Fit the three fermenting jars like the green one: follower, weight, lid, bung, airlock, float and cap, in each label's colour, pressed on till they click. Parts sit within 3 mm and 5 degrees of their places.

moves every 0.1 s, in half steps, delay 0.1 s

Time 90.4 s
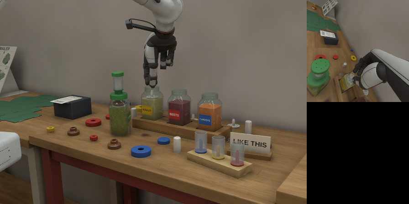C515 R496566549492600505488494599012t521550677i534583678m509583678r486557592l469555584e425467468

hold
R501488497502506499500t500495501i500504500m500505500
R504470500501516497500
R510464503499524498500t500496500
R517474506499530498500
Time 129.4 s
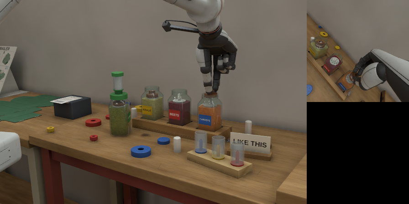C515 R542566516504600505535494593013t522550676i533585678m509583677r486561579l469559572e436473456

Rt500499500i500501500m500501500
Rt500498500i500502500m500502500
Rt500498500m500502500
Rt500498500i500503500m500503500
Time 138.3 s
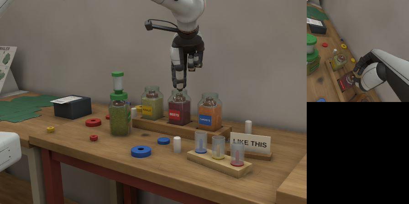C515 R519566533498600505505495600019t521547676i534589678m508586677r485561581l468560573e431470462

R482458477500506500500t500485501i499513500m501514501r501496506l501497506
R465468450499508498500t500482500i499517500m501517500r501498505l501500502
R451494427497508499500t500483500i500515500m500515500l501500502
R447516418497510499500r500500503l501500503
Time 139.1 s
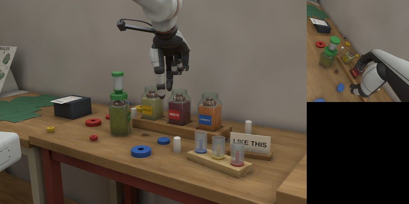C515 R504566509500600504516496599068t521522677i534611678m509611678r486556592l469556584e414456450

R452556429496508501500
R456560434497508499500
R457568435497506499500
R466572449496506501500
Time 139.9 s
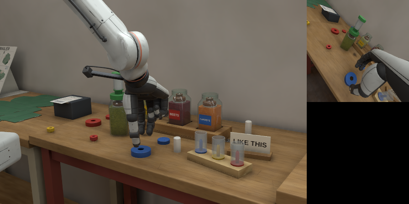C515 R487594484500600503526497597068t521521677i534611678m509611678r486557594l469556585e412455444

hold
hold
hold
hold
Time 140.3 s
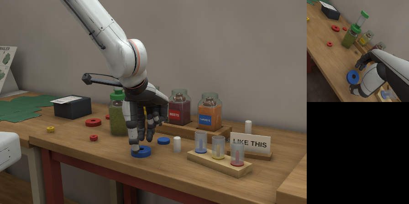C515 R487597484501600501527498596068t521521677i534611678m509611678r486557594l469556585e414456444

hold
hold
R499498503
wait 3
R498514501
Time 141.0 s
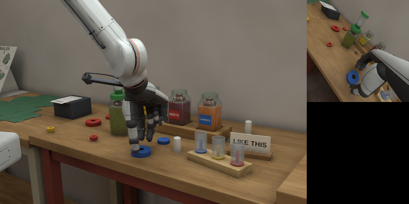C515 R487597484501600501527499596068t521521677i534611678m509611678r486557594l469556585e414456444

R498526501
R498526501
R497518499
R497508499
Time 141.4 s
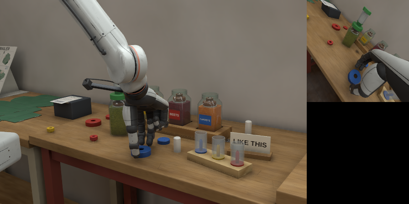C515 R487602484500600501527499596068t521521677i534611678m509611678r486557594l469556585e417458444

R498502501
hold
Rt500503500i500498500m500497500
Rt500509500i500492500m500492500
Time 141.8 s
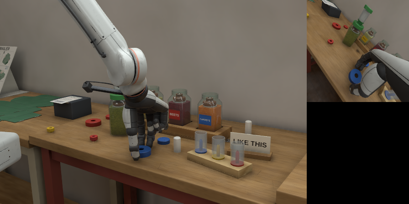C515 R487603484501600501527499596069t521521677i534611678m509611678r486557594l469556585e418458445

Rt501502500i500499500m500499500
Rt501508499i499497500m500498499r500500498l501500498
Rt501514498i499495500m500495499r500500496l501500496
Rt501519497i499491499m500491498r500500496l501501496
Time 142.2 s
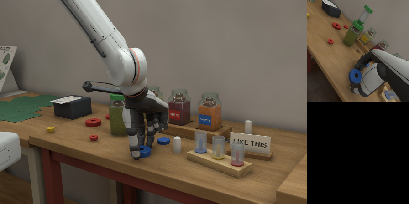C515 R487603484501600501527499596059t521527676i534607678m509607677r486557593l470556584e418458445

Rr500500496l501501496
Rt501516497i499491498m500492498r500500496l501501497
R500498500i499492499r500500496l501501497
R500490500m499491498r499501496l500501497
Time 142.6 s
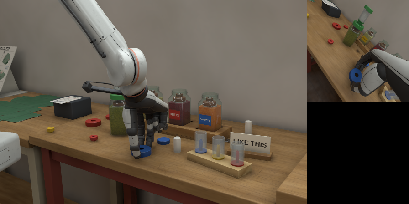C515 R487603484501600501527499596052t521531676i533604678m509604677r486557587l470557579e418458445

R500480500r499501496l500500497
R503464503r500501496l500500497
R512450508500498500500m500492498r500501496l500501497
R530436520
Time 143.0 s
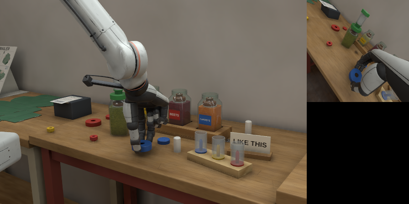C515 R488597485501600501526498596052t521531676i533604678m508604677r486558583l470558575e415457444

R546428529
R557428535r499502499l500501498
R565428539500498500500
R566434540
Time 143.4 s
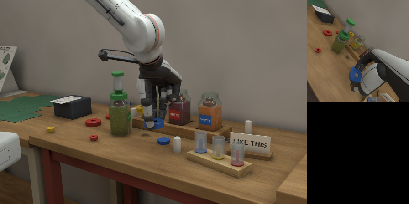C515 R499582491501600501526499597052t521531676i533604678m509604677r486559580l469559573e412455446

R569436543r500502499
R568442541502498499500
R571444543
R574448546
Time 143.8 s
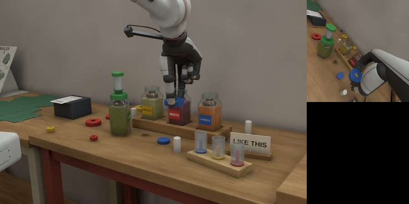C515 R514569501500600501524499597052t521531676i533604678m509604677r486561579l469560572e419459449

R577450547
R577460547501498497500
R580470548
R566498540
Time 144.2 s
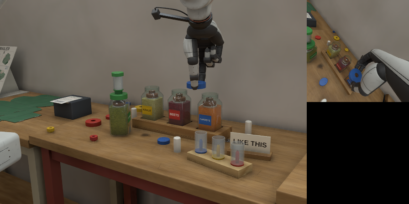C515 R532559511500600501523499597052t521531676i533604678m509604677r486561579l469560572e430467453

R552522533
R528532517501498497500
R509528505
R499514498
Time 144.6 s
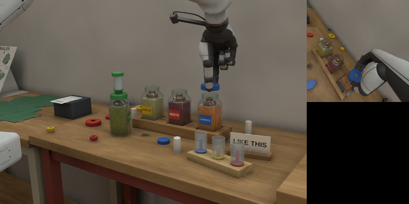C515 R542564517499600501522500598052t521531676i533604678m509604677r486561579l469560572e441479458

hold
hold
hold
hold
hold
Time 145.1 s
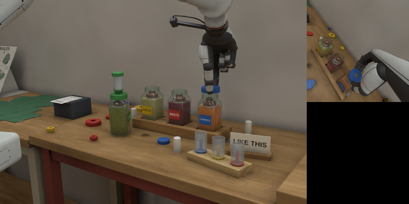C515 R542565517501600501522499598052t521531676i533604678m509604677r486561579l469560572e441479458

hold
hold
R496498500
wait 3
R496498491509500496500
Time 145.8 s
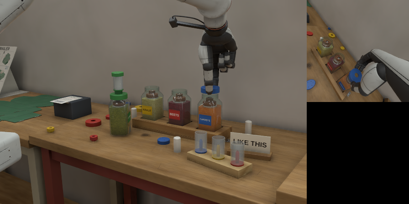C515 R542565517501600501522499598052t521531676i533604678m509604677r486561579l469560572e441479458

R494502485517500495500
R494504485517502495500
R495506493512500497500
R497502499506500500500
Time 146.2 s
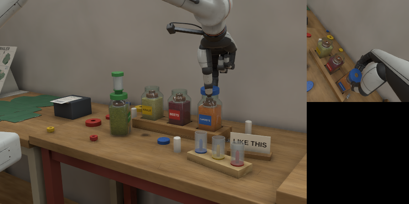C515 R541566515504599512522488597052t521531676i533604678m509604677r486561579l469560572e439476454

R498500505501500502500
R499502507492500501500
R499506507484500502500
R500510504484500504500
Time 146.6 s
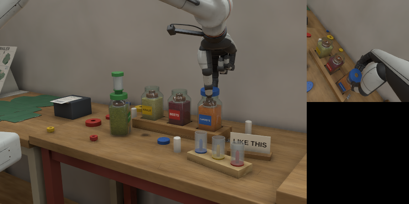C515 R541567516503600509522490597052t521531676i533604678m509604677r486561579l469560572e440477455

R499514503488500503500
R498510501494500500500
R497500499497500499500
hold
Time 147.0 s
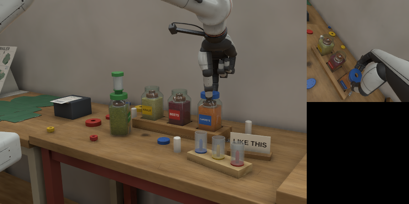C515 R542570516501600502522498597052t521531676i533604678m509604677r486561579l469560572e441479457

hold
Rt500512498i500494499m500494499
Rt500504500i500498500m500498500
Rt500499500i500501500m500501500
Rt500499500m500501500
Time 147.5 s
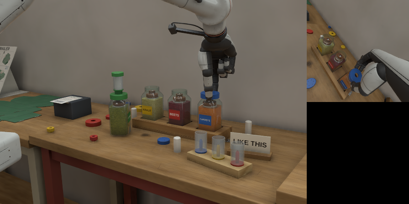C515 R542570516501600501522498597053t521530676i533604678m509604678r486561579l469560572e441479457

R497500499t500498500i500502500m500502500
Rt500498500i500503500m500502500
Rt500497500i500504500m500503500
Rt500497500i500503500r500499501l500499501
Ri500501500r500498506l501498505
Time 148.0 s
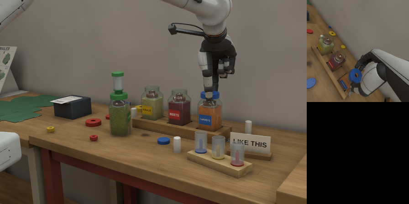C515 R542570516501600502522498597059t521527676i533608678m509607678r486561579l469560572e441479457

Rt500498500m500501500r500498505l500498504
R497496499r500498509l501497508
R497486499502500499500r500499506l500499505
R497478499504500500500t500503500i500497500m500497500r500498509l501498508
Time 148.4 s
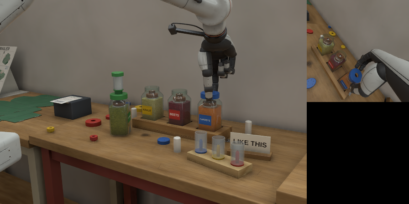C515 R542570516501600502522498597063t521525676i533609678m509609678r486559585l469557577e441479457

R498474494508500499500t500509500i500492500m500492500r500499505
R499476492512500497500t500511500i500488500m500488500
R498484494t500511500i500488500m500488500
Rt500509500i500488500m500488500
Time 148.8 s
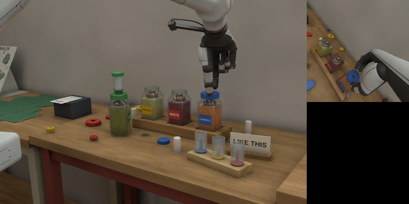C515 R542565515502600507522492597049t521532676i533602678m509602678r486557594l469555585e440477455

R497498499t500509500i500488500m500488500
Rt500502500i500495500m500495500
Rt500502500i500494500m500495500
Rt500503500i500494500m500495500
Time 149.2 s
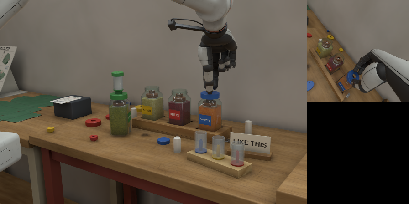C515 R542565515502600508522491597025t521542676i533588678m509588678r486557594l469555585e440476455

Rm500495500
Rt500504500i500494500m500495500
Rt500504500i500494500m500495500
Rt500504500i500494500m500495500
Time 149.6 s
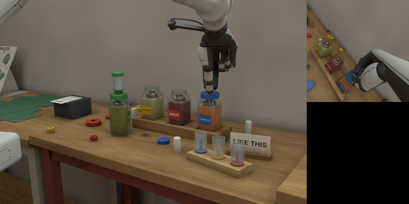C515 R542565515502600508522492597016t521544676i533582678m509583678r486557594l469555585e440477455

Rt500504500i500493499m500495500
Rt500505500m500495500
Rt500505500m500495500
Rt500505500
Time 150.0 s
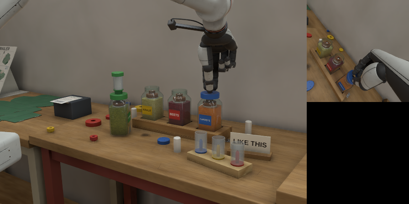C515 R542565515502600508522492597005t521549676i534574678m509576678r486557594l469555585e440477455

Rt500505500
R497500499t500505500
R497506499t500505500
R497514499t500501500i500501501
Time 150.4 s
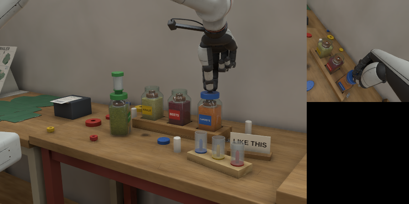C515 R542565515502600508522492597000t522555677i534573678m509573678r486557594l469555585e440477455

R497520499t501511496i499495498m500495497r500500498l501501498
R497532497t503526489i496486495m499487493r500500496l501501496
R495544498t505541479i494479490m498480488r500500496
R496552500t505543477i494478489m498480488r500500496l501501496
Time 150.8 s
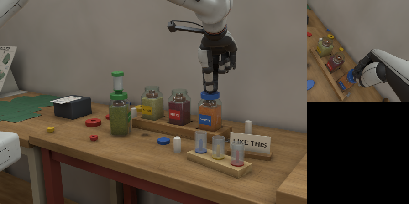C515 R542566514503600508522491597000t522560675i534572678m509571677r486557592l470556583e440477455

R497554503i496477489m498481488r500500496l501501496
Rr500500496
Rr500501496l500501497
Rr500501496l500501497
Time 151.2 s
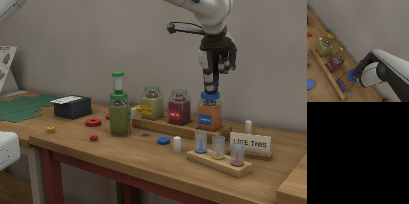C515 R541566514503600509523491597000t521562674i530573678m508569676r486557587l470557578e440477455

Rr500501496l500501497
R497556503r499501496l500501497
R497560503l500501497
Rr499502498
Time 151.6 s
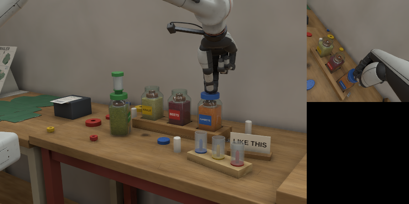C515 R541566514503600509522490597000t521562674i530573678m508569676r486558582l470558574e440477455

R497558503l500501499
R498542505r500502499
R499524507r500502499
R499512507
